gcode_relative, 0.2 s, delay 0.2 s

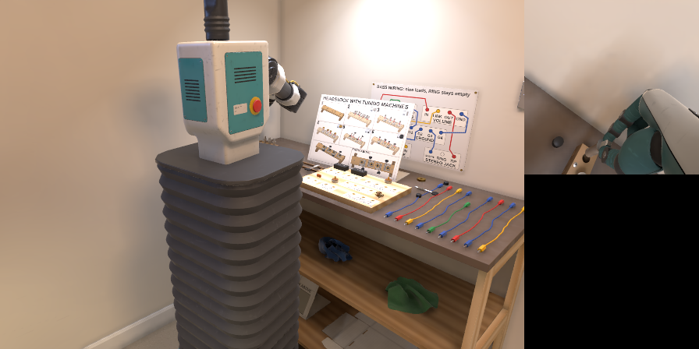R 439 -692 119, 1 -1 -100, 99 -13 1, 0, tips 15 37 124, 16 56 125, 6 45 64, -10 41 57, -21 41 51. Base. Camera -717 686 510, 60 -72 -35, -77 -63 -2

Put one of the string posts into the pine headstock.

G91 G1 X4.1 Y46.5 Z1.5 A0.1 B0.0 C7.8 S0.0
